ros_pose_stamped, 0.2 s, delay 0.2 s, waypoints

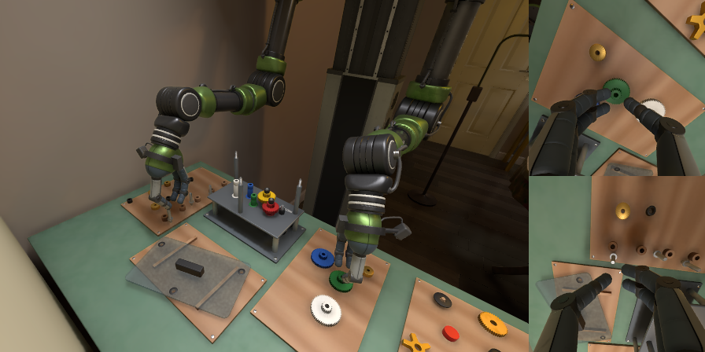R 598 -184 75, -1 1 -100, -97 -23 0, 13, tips 0 -16 145, 12 15 147, -12 14 147. L 485 230 48, -1 0 -100, 87 49 -1, 18, tips 0 18 145, 12 -16 146, -12 -16 146. Base. Camera 853 271 459, -69 -49 -53, -61 79 6
right_pose: {position: {x: 0.5977, y: -0.1842, z: 0.0753}, orientation: {x: -0.783, y: 0.622, z: 0.005, w: 0.001}}
right_gripper: {position: 0.0131}
right_thumb: {thumb_x: 0.0000, thumb_y: -0.0157, thumb_z: 0.1452}
right_index: {index_x: 0.0115, index_y: 0.0147, index_z: 0.1467}
right_middle: {middle_x: -0.0115, middle_y: 0.0143, middle_z: 0.1468}
left_pose: {position: {x: 0.4851, y: 0.2302, z: 0.0483}, orientation: {x: -0.505, y: -0.863, z: 0.004, w: 0.003}}
left_gripper: {position: 0.0176}
left_thumb: {thumb_x: 0.0000, thumb_y: 0.0183, thumb_z: 0.1455}
left_index: {index_x: 0.0115, index_y: -0.0165, index_z: 0.1464}
left_middle: {middle_x: -0.0115, middle_y: -0.0164, middle_z: 0.1463}
base: {forward: 0.0000, left: 0.0000, turn_left: 0.000}

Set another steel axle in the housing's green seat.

right_pose: {position: {x: 0.6049, y: -0.1913, z: 0.0718}, orientation: {x: -0.773, y: 0.634, z: 0.002, w: 0.002}}
right_gripper: {position: 0.0135}
right_thumb: {thumb_x: 0.0000, thumb_y: -0.0160, thumb_z: 0.1454}
right_index: {index_x: 0.0115, index_y: 0.0148, index_z: 0.1467}
right_middle: {middle_x: -0.0115, middle_y: 0.0144, middle_z: 0.1467}
left_pose: {position: {x: 0.4852, y: 0.2306, z: 0.0481}, orientation: {x: -0.505, y: -0.863, z: 0.005, w: 0.002}}
left_gripper: {position: 0.0168}
left_thumb: {thumb_x: 0.0000, thumb_y: 0.0184, thumb_z: 0.1455}
left_index: {index_x: 0.0115, index_y: -0.0168, index_z: 0.1465}
left_middle: {middle_x: -0.0115, middle_y: -0.0167, middle_z: 0.1464}
base: {forward: -0.0004, left: 0.0003, turn_left: 0.000}
